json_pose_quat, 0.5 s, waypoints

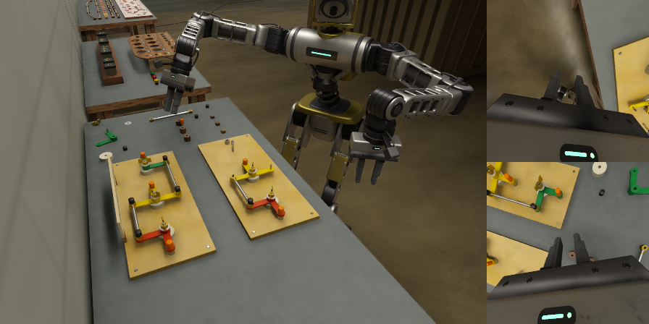R 553 -336 1003, 47 -3 -88, -7 -100 0, 22. L 522 317 966, 1 0 -100, 38 -92 0, 28. Base. Camera 1255 433 1496, -68 -46 -58, -56 83 -1
{"right": {"position": [0.553, -0.336, 1.003], "rotation": [0.008, 0.970, -0.032, 0.242], "gripper": 0.022}, "left": {"position": [0.522, 0.317, 0.966], "rotation": [0.001, 0.981, 0.195, 0.003], "gripper": 0.028}, "base": [0.000, 0.000, 0.000]}

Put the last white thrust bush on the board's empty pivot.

{"right": {"position": [0.554, -0.334, 1.003], "rotation": [0.009, 0.970, -0.032, 0.242]}, "left": {"position": [0.522, 0.319, 0.966], "rotation": [0.001, 0.981, 0.195, 0.004]}, "base": [0.000, 0.000, -0.151]}
